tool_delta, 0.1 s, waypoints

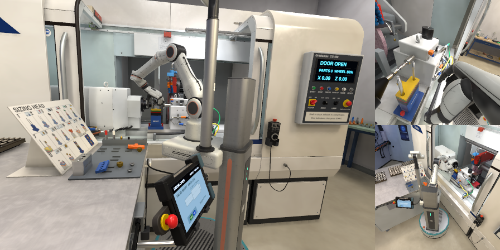R -260 166 1514, -5 93 35, 99 1 13, 69, tips 21 4 177, 21 128 178, 9 62 105, -14 57 94, -30 56 85. Base. Camera 1273, 1 20 98, 100 -4 0

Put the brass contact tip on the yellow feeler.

R501500498501500499499t500502500i500498500m500500500r500500500l501500500 B500500500
